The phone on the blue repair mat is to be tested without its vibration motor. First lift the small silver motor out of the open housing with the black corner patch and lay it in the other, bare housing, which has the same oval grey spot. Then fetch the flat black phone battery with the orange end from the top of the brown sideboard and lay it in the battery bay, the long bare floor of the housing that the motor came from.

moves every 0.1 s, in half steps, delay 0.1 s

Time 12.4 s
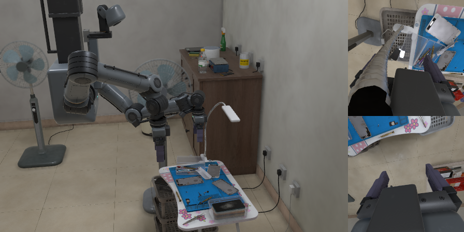C522 R483678590500600500512500401094e425576555 L530711700500600500512500401094e447684724

hold
B499495494
B497482479
B493467462
B491457452
B491456452
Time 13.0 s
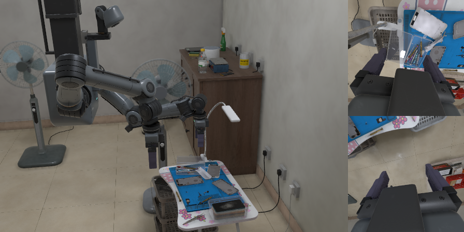C522 R473678568500600500502500400094e411576539 L530711672500600500501500400094e450684704

B493465461
B496482478
B501491489
B508485484
B513471469
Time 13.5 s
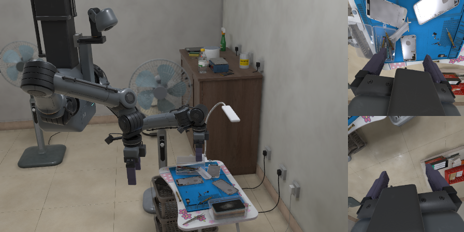C522 R462679550500600501493501400094e399577525 L528711649500600501493501400094e451684688

B516459456
B517456453
B515462459
B510475473
B504490490
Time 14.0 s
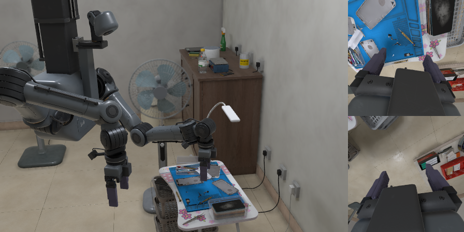C522 R451678514500600500477500403094e384577501 L532711601500600500477500403094e462684652

hold
hold
hold
hold
hold
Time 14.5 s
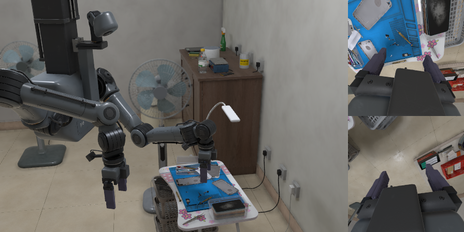C522 R451678515500600500477500403094e384576501 L532711602500600500477500403094e462684652

hold
L500500502500498500460
L499502504497494495460
L496506509495486493460
L492512519497476495500
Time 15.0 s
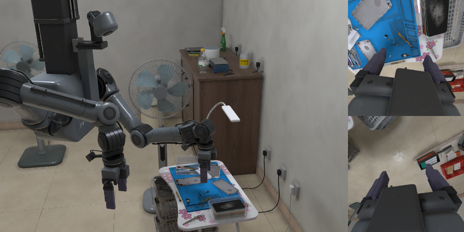C522 R451678514500600500477500403094e384576501 L531711603503600498482499402088e461687654

L491516527497468495460
L488516528496466497460
L488516528496464499462
L488516528498462498500
L488516528498462498500
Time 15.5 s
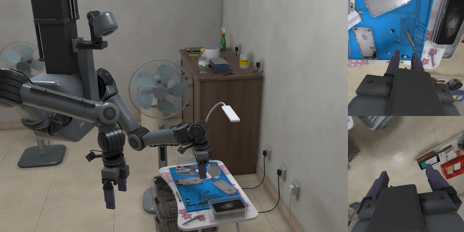C522 R451678514500600500477500403094e384576501 L528716610507600497516496401022e457693662

L488516530496462499500
L486518530498464500500
L486518528498464500500
L488516528496462499500
L488516530498462500500
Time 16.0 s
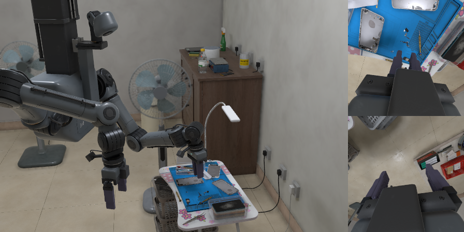C522 R451678514500600500477500403094e384576501 L525720618509600497550493414022e453699670

L488516530498464500500
L488516530498464500500
L488516528498464500500
L488516528496462499500
L486518530496462499500
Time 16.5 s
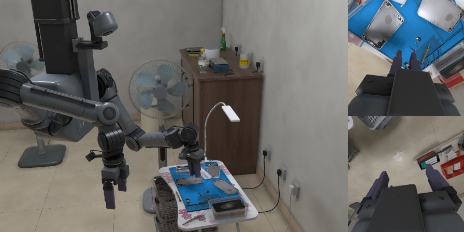C522 R451678515500600500477500403094e384576501 L522724626511599498575491434022e451701677

L486518530498464500500
L488518530498464500500
L488514528496462499500
L488516530498462502500
L488518530498464502500
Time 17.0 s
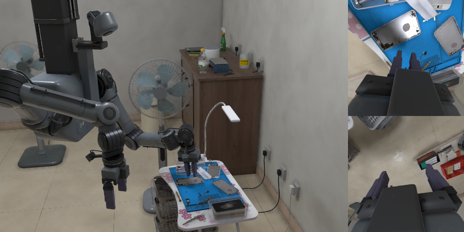C522 R451678515500600500477500403094e384576501 L518730635511599499594489469022e447704687

L488520528498464502500
L487522526498462502500
L487522524498462502500
L490524520497464504500
L493528515499468506500
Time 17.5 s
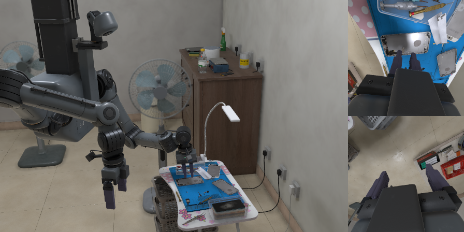C522 R451678515500600500477500403094e384576501 L515736642510600500599490505022e444705693

L495528507499478506500
L498522502499488506500
L498512502
hold
hold
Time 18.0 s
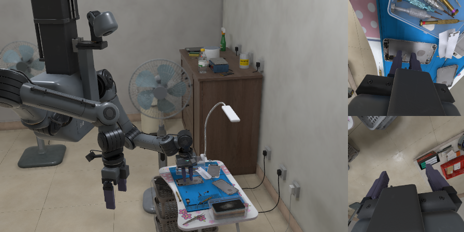C522 R451678515500600500477500403094e384576501 L514740643506600500599494516022e443706692

hold
L500506498499502504494
L500512498498504508500
L500514498500504508500
L500512498
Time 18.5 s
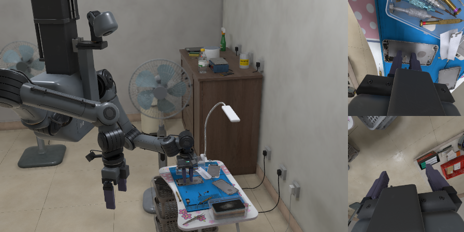C522 R451678514500600500477500403094e384576501 L514743643501600500599499514022e443706689

L500512500500502502500
L500512502
hold
hold
L498506502502500500491
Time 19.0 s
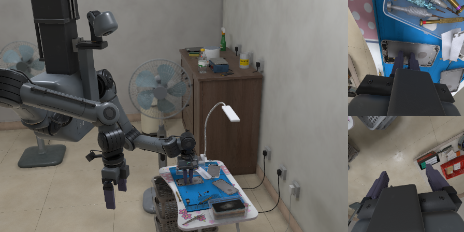C522 R451678515500600500477500403094e384576501 L514743643500600499599500513016e443706688

L498502502
L498500502502500500497
hold
hold
hold
L504484499500500492500
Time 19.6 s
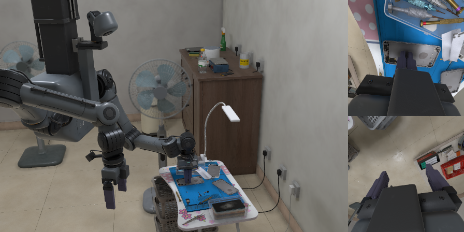C522 R451678515500600500477500403094e384576501 L514743643500600500599500513006e443706689

L513468498501500486500
L536460495500500488500
L562460488
L583474482499500504500
L594492480500500510500
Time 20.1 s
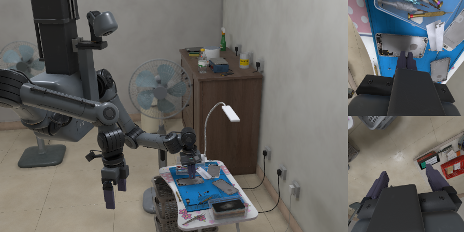C522 R451678515500600500477500403094e384576501 L524735641507600500599493513006e452701684

L594502480500500510500
L594504480499500506500
L589508481500500502500
L581514483
L553522488500500500500
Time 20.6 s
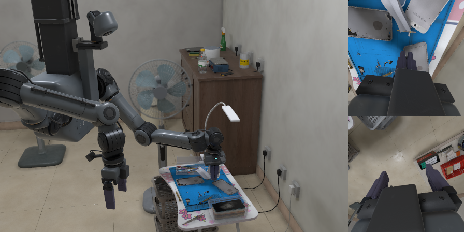C522 R451678515500600500477500403094e384576501 L549736636500600500599500513006e469684664

L524524494
L506518501
hold
L502500500
hold
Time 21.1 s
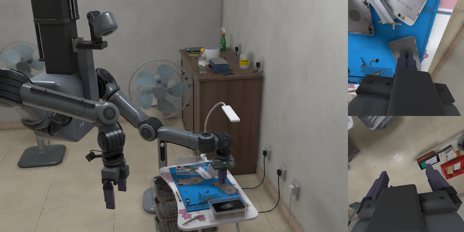C522 R451678515500600500477500403094e384576501 L554740635500600500599500513006e471680662

L500502500
L498508500
L498514500
L500514500
L500512500
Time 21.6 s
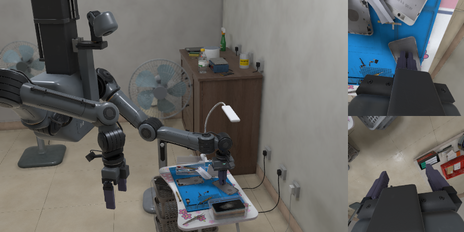C522 R451678515500600500477500403094e384576501 L554742635500600500599500513006e471680661

hold
L500502500
hold
hold
L500500500500500500511
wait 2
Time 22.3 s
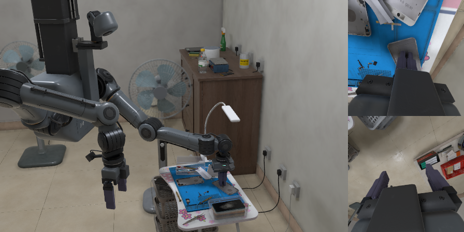C522 R451678515500600500477500403094e384576501 L554743635500600500599500513006e471680661

hold
L500498500
L497484504
L490470508500502500500
L468466518500510498500
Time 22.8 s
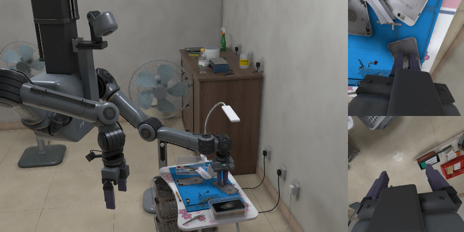C522 R451678514500600500477500403094e384576501 L554740635500600500599500513017e470682663

L446468528500520498500
L430476537500526498500
L425478540501530494540
L423482540502532492540
L423486542502532492540
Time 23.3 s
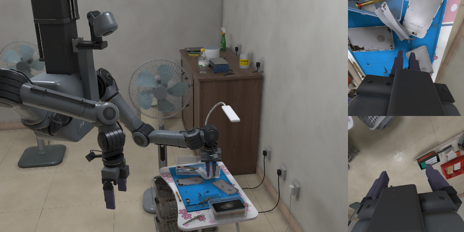C522 R451678515500600500477500403094e384576501 L538732644505600500599495491017e456699682

L426488543504532491540
L429488541505532487529
L429488539503532486500
L427488539502530488500
L429490539504530491500
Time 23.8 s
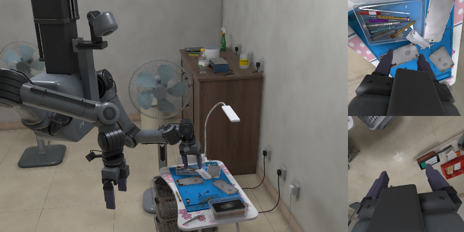C522 R451678515500600500477500403094e384576501 L517729655517599499591484461062e437707701

L438490537505528493500
L452492527503520494500
L468494516503512496500
L484498507502506498500
hold
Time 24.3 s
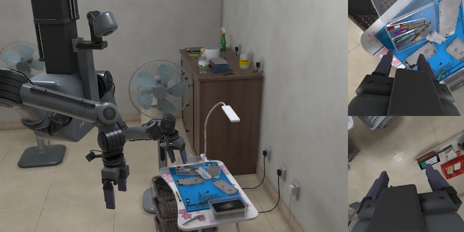C522 R451678515500600500477500403094e384576501 L503726663523597499580480444062e425708711

hold
hold
hold
R500496500 L500496500
R500488500e500488500 L500488500e495492495
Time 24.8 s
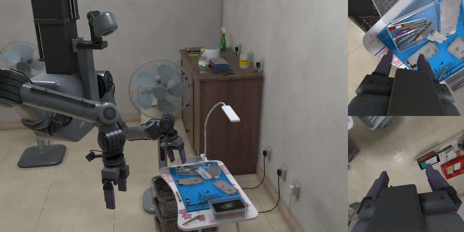C522 R451678515500600500477500403094e384576501 L503726663523597499580480443062e426708711

R500480500e500480500 L500482500e493482495
R500476500e502474498 L500476500e496474497
R500470500e502468498 L500468500e498466500
R500462500e500460500 L502460500e500460500
R500454500e498458502 L502456500e502458500
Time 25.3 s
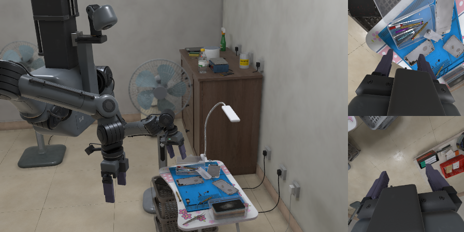C522 R451671515500600500477500403094e384570501 L503719663523597499580480443062e425703710

R500448500e495456503 L500450500e506458501
R500452500e498456502 L500452500e504458501
R500458500e500458500 L500456500e500458500
R500460500e502460500 L498460500e498458500
R500460500e500460500 L498460500e498460500
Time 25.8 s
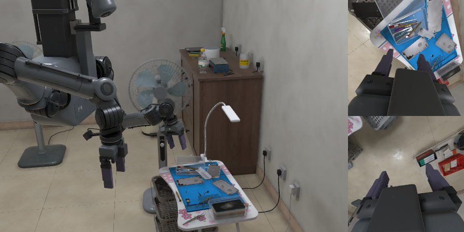C522 R451657515500600500477500403094e383556501 L503705663523597499580480443062e425689710

R500460500e500460500 L500460500e500460500
R500458500e500458500 L500458500e502460500
R500460500e500460500 L500460500e500460500
R500460498e500460500 L500460500e500460500
R500462500e500460500 L500462500e500460500
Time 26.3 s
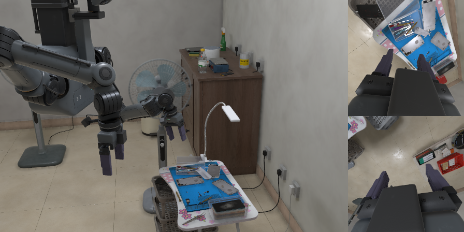C522 R451645515500600500477500403094e383545502 L503693663523597499580480443062e426677710

R500462500e500460500 L500462500e500460500
R500460500e500460500 L500460500e500460500
R500460500e500460500 L500460500e500460500
R500462500e500460500 L500462500e500460500
R500462500e500462498 L500462500e498460500
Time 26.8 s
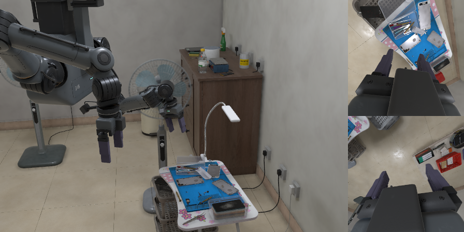C522 R451635515500600500477500403094e383536502 L503683663523597499580480443062e426668710

R500460500e500460500 L500460500e500460500
R500460500e500460500 L500460500e500460500
R500458500e500460500 L500458500e500460500
R500462500e500460500 L500462500e498460500
R500462500e500460500 L500462500e500460500
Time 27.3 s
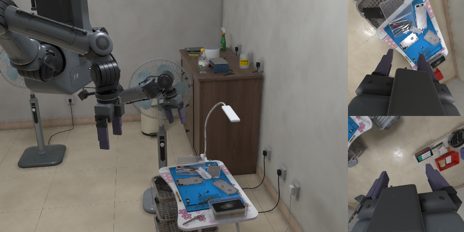C522 R451624515500600500477500403094e383525502 L503672663523597499580480443062e426657710

R500460500e500460500 L500460500e500460500
R500458500e500460500 L500458500e500460500
R500460500e500460500 L500460500e500460500
R500460500e500460500 L500460500e500460500
R500460500e500460500 L500460500e500460500
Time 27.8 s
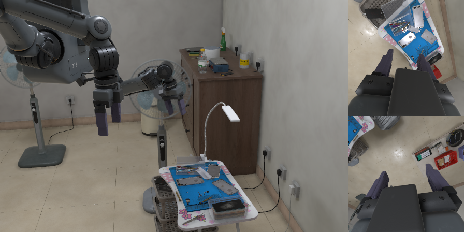C522 R451612515500600500477500403094e383511502 L503660663523597499580480443062e426644710

R500460500e500460500 L500460500e500460500
R500462500e500460500 L500462500e500460500
R500462500e500460500 L500462500e500460500
R500462500e500460500 L500462500e498460500
R500464500e502462498 L500464500e496460499
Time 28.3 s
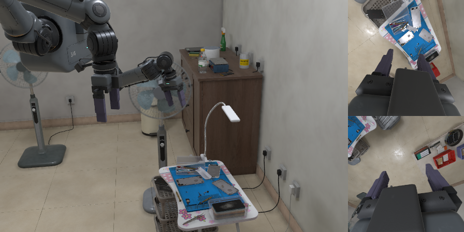C522 R451601515500600500477500403094e383500502 L503649663523597499580480443062e425632710

R500472500e505464497 L500472500e492462498
R500480500e503474496 L500480500e494472499
R500486500e500486498 L500486500e500484500
Re498494500 Le502496500
hold
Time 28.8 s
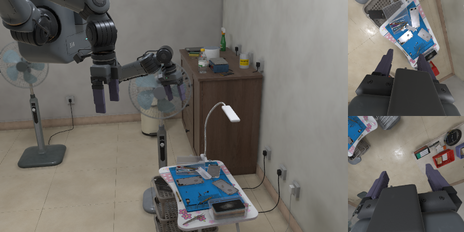C522 R451596515500600500477500403094e384494501 L503644663523597499580480443062e424626710

hold
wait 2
B498501502
B491503507
B480505514
B468507521
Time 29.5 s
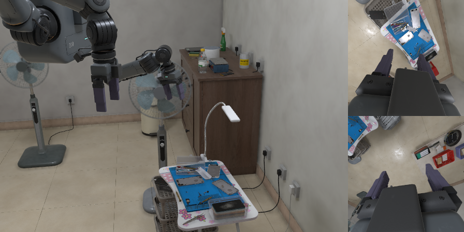C522 R451596517500600500479500402094e384494502 L501644666523597499581480445062e423626711

B458510528
L498500502 B451511534
B445512539
R498500500 B440513542
B438514543
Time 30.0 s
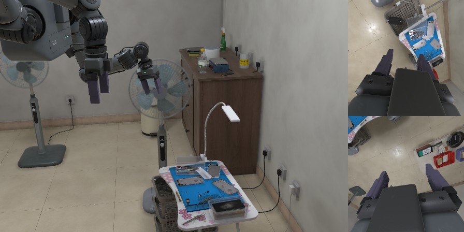C522 R438596539500600500493500400094e374494516 L467644694523597502588480457062e381626728

B438514544
B439513543
B443512540
B450511535
B457510530
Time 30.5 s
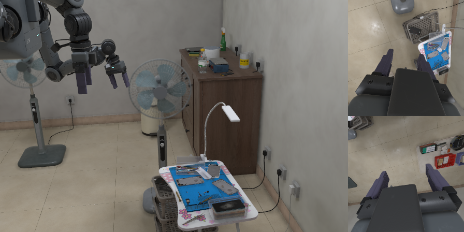C522 R423596560500600500507500400094e364494527 L428644718522597506593480470062e343626738

B466508524
B476505517
B487503509
B497504504
B503512507
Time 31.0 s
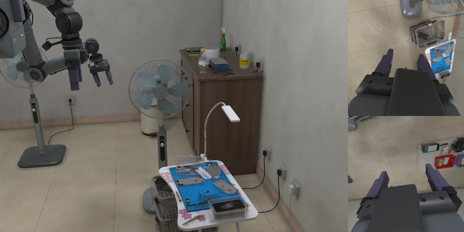C522 R414596570500600500514500401094e357494533 L409644727522597507595480476062e319626742

B505526515
B506539523
B507549529
B508556533
B508558534
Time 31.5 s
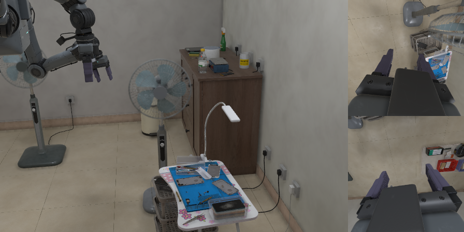C522 R421596597500600500522500402094e366494552 L404644753521597509597480484062e314626758

B508555532
B507550529
B506540524
B504528517
B502514509
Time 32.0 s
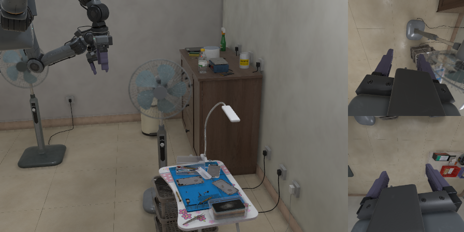C522 R426596639500600500533500406094e377494592 L391644793520597512598480495062e299626789

B503504502
B509503498
B518509496
B527515495
B535520494
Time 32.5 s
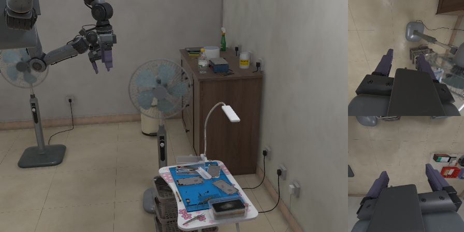C522 R431596645500600500532500405094e382494598 L397644798520597511598480495062e305626796

B542523493
B548526492
B553529491
B556530491
B557531491
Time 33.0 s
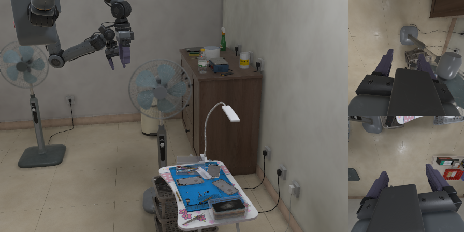C522 R451596664500600500529500404094e400494618 L421644818521597511598480492062e329626819

B558531490
B557530490
B554529491
B550527492
B544524492
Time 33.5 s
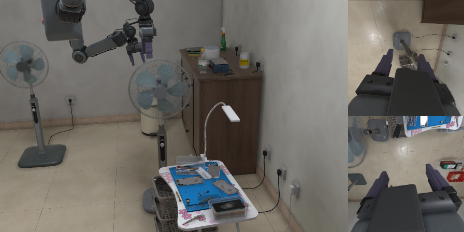C522 R473596685500600500526500403094e421494641 L449644840521597510597480488062e357626844

B538521493
B531517495
B523512497
B514507498
B506503498
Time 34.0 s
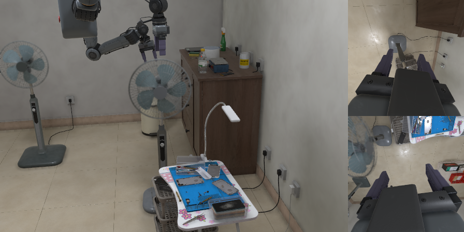C522 R485596695500600500524500403094e431494651 L463644850521597510597480486062e371626855

B507502494
B517504484
B530508473
B541511463
B550512456
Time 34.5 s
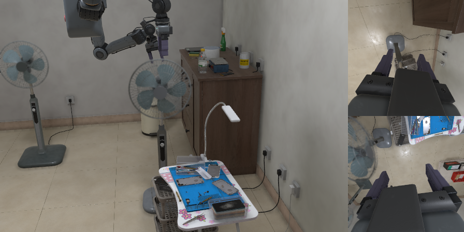C522 R490596692500600500517500401094e433494654 L480644849522597508596480479062e390626862

B557513450
B560513447
B560513447
B557513449
B552512453
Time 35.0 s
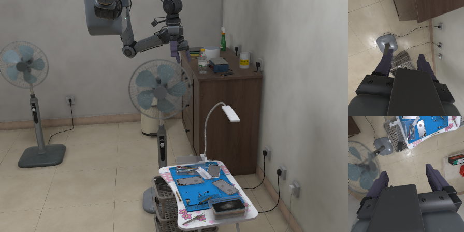C522 R503596684500600500497500400094e440494657 L525644839523597504590480460062e439626870

B544511460
B535508469
B523506479
B511503490
hold
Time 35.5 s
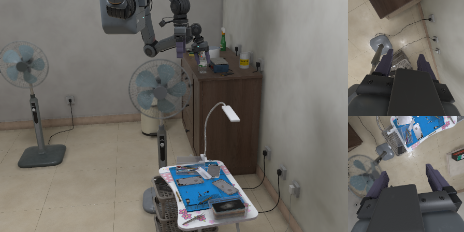C522 R509596678500600500486500401094e443494659 L548644831523597501585480451062e465626870

hold
hold
hold
hold
L512504513500504500491
L526510525502510500500
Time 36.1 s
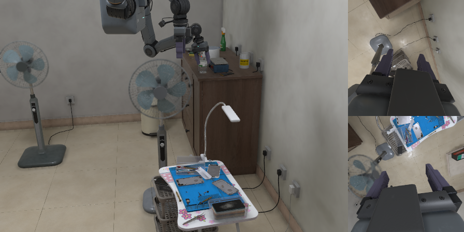C522 R508596678500600500486500401094e443494659 L547644831523597501585480451062e464626870

L543518543504516503500
L558524558504520503500
L567526566506522499500
L570526571511524496500
L571526573513524496500
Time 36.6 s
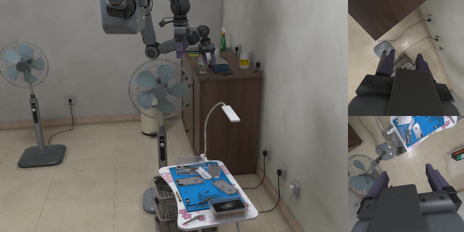C522 R509596678500600500486500401094e443494659 L562650845522598501575483436053e469628859

L571528573513524498500
L570532571511524504500
L566536570508524512500
L559542564504522519500
L548544554500520522500
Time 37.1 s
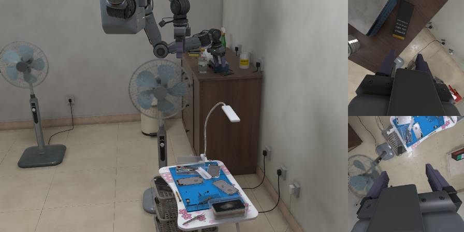C522 R509596678500600500486500401094e443494659 L581659865517598504559493419053e486623855

L533538539499514518500
L520528522498506512500
L508514510
L503502505500500502500
hold
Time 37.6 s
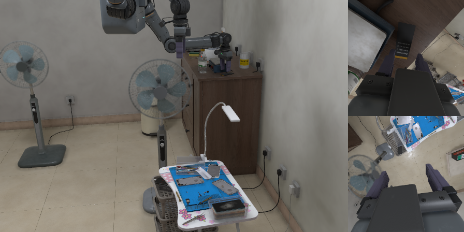C522 R509596678500600500486500401094e443494659 L587667872505600502552499414053e496617856

L500500500
L498504500500500500496
L493516505500500502500
L488528508499500506500
L491532506499500506500
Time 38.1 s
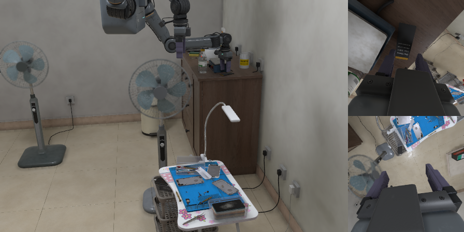C522 R509596678500600500486500401094e443494659 L587668873504600501552499414053e496617856

L495530505499500504500
L498524502
L500516500
hold
L500506500
